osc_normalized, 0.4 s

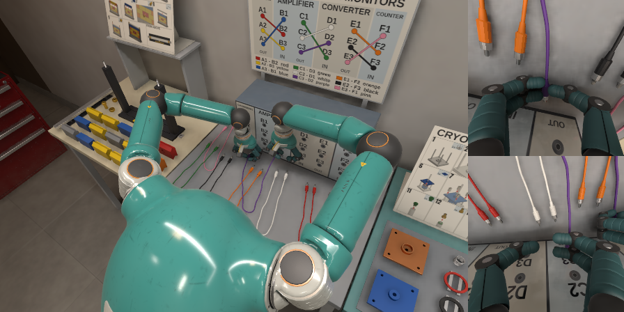R 515 19 83, 12 1 -99, 0 100 1, 18, tips 0 -18 129, 12 17 130, -12 17 130. L 508 175 4, 13 -1 -99, -24 97 -4, 4, tips 0 11 130, 12 -9 131, -12 -11 131. Base. Camera -114 -277 868, 51 44 -74, 56 -82 -10

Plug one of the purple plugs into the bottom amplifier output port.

[0.000, 0.000, 0.000, 0.000, 0.000, 0.000, 0.71, 0.000, 0.000, 0.000, 0.000, 0.000, 0.000, 0.000, 0.000, 0.000, -0.001, -0.003, -0.002, 0.000, 0.000, 0.000, 0.75, 0.000, 0.051, 0.006, 0.000, -0.051, 0.004, 0.000, -0.036, 0.004, 0.000, 0.000, 0.000]
